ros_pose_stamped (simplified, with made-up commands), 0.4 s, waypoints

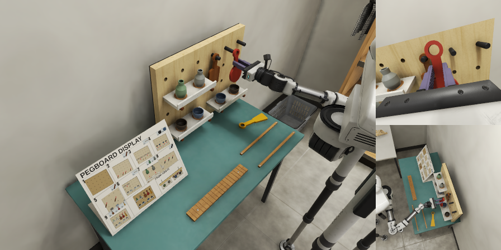R 699 -345 1128, 96 -28 4, -28 -96 0, 21. Base. Camera 371 755 1801, 34 -63 -70, -88 -48 1
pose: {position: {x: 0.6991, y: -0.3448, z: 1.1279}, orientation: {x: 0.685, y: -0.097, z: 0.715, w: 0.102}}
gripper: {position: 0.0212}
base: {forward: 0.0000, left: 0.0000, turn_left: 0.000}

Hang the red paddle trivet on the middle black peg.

pose: {position: {x: 0.7161, y: -0.4015, z: 1.0957}, orientation: {x: 0.636, y: -0.091, z: 0.758, w: 0.110}}
gripper: {position: 0.0003}
base: {forward: -0.0001, left: -0.0002, turn_left: 0.000}
